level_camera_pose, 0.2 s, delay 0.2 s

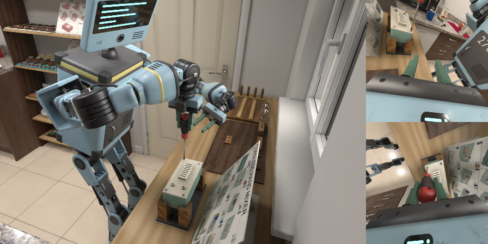R 15 467 781, 1 100 1, 91 0 -41, 33. L 87 578 960, -71 36 -61, -70 -24 67, 42. Base. Camera 760, 1 50 87, 100 -2 0
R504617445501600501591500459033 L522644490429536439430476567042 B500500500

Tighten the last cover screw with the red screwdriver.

R505617445502600502520501402000 L522644490429535439430475567042
